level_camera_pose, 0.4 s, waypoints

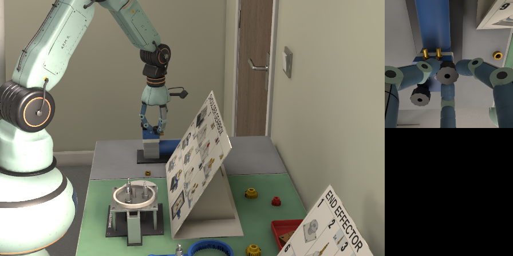R -116 757 1739, 0 100 0, -47 0 -88, 23, tips 0 -21 147, 15 9 146, -18 9 147. Base. Camera 878, 0 40 92, 100 0 0
R471689685500600500453500412023t500500500i500500500m500500500 B500500500

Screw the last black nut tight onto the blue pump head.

R471689685500600500481500402031t500496500i504502500m496503500
